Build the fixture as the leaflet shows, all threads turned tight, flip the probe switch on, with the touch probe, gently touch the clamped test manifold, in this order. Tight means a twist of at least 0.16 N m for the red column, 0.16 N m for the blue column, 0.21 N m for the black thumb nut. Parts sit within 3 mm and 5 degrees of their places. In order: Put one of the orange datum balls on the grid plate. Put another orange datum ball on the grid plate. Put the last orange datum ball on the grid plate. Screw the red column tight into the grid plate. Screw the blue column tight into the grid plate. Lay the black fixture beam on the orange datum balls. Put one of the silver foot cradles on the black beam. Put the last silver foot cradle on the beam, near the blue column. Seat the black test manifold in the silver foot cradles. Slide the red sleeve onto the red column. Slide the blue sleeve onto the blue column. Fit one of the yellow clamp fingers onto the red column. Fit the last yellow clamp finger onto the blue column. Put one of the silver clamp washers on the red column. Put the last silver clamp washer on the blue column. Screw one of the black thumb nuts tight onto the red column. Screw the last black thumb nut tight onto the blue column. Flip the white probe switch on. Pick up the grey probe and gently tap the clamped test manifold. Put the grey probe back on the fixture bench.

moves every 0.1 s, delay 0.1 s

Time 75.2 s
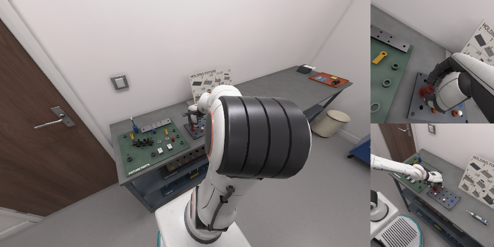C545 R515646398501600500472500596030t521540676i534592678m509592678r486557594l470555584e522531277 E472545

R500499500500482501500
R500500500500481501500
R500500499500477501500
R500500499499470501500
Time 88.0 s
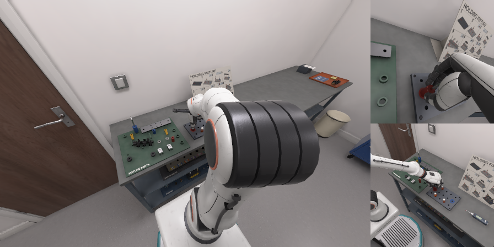C545 R515646398499600500520500598018t521545676i534584678m509585678r485561580l469559572e522531275 E472545

R499500499500517499500
R499500499500517499500
R500500499499518499500
R500500499499526499500
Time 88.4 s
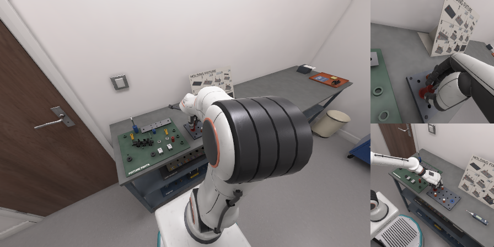C545 R515646398499600501542500591018t521545676i534584678m509585678r485561580l469559572e522531276 E472545

R500500499499536499500
R500499500499543499500
R500499500499547499500
R500499500499549499500
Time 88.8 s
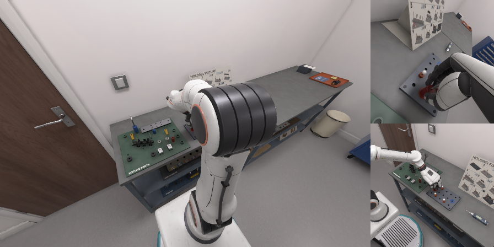C545 R515646398499600501584500554018t521545676i534584678m509584678r485561580l469559572e518532286 E472545

R500499500498549499500
R500499500498549500500
R501499500499549500500
R501499500499549500500
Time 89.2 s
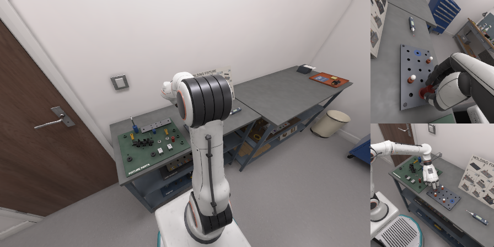C545 R515646398500600501596500473018t521545676i534583678m509584678r485561580l469559572e510540311 E472545

R501499500499550501500t504526491
R501499500499549501500
R501499500499548501500
R500499500499549501500
